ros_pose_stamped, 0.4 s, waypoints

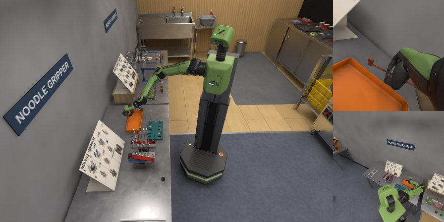R 313 -698 865, 9 -27 -96, 50 -82 28, 0, tips 18 37 107, 19 53 108, 7 45 63, -10 43 57. Base. Camera 1303 133 1973, -70 -31 -65, -39 92 -2
pose: {position: {x: 0.3130, y: -0.6975, z: 0.8653}, orientation: {x: 0.955, y: 0.261, z: 0.007, w: 0.143}}
gripper: {position: 0.0000}
thumb: {thumb_x: 0.0182, thumb_y: 0.0375, thumb_z: 0.1066}
index: {index_x: 0.0194, index_y: 0.0532, index_z: 0.1081}
middle: {middle_x: 0.0067, middle_y: 0.0445, middle_z: 0.0634}
ring: {ring_x: -0.0101, ring_y: 0.0429, ring_z: 0.0566}
base: {forward: 0.0000, left: 0.0000, turn_left: 0.000}

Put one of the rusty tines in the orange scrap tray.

pose: {position: {x: 0.3266, y: -0.6506, z: 0.8449}, orientation: {x: 0.953, y: 0.277, z: 0.106, w: 0.068}}
thumb: {thumb_x: 0.0187, thumb_y: 0.0420, thumb_z: 0.1045}
index: {index_x: 0.0200, index_y: 0.0492, index_z: 0.1061}
middle: {middle_x: 0.0067, middle_y: 0.0446, middle_z: 0.0633}
ring: {ring_x: -0.0101, ring_y: 0.0430, ring_z: 0.0566}
base: {forward: -0.0001, left: 0.0000, turn_left: 0.000}
